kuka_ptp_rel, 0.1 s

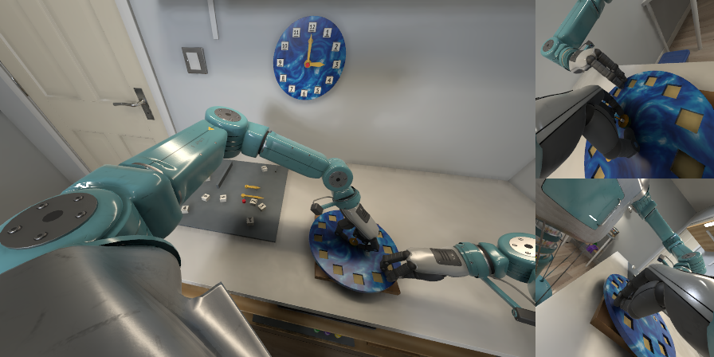R joints 76 15 -72 53 126 -86 -95, 485 -14 46, -24 34 -91, -53 74 41, 0, tips 13 50 120, 22 45 123, 2 51 125. L joints 97 38 -106 96 104 -39 -32, 507 90 31, 0 1 -100, -19 98 1, 16, tips 17 -25 106, 17 -68 108, 7 -44 64. Torso joints 240. Base. Head 47 41. Camera 153 61 502, 52 55 -66, 73 -68 0

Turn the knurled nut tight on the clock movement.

R: PTP_REL {A1 0.01, A2 0.08, A3 0.01, A4 0.14, A5 0.01, A6 0.03, A7 0.05}
R: SET_thumb({thumb_x -1.3, thumb_y -6.9, thumb_z 3.0})
R: SET_index({index_x 0.5, index_y 5.2, index_z 2.0})
R: SET_middle({middle_x 0.0, middle_y 2.9, middle_z 2.2})
L: PTP_REL {A1 3.13, A2 -0.39, A3 -4.21, A4 2.70, A5 -8.15, A6 2.85, A7 14.45}
L: GRIP(16.0)
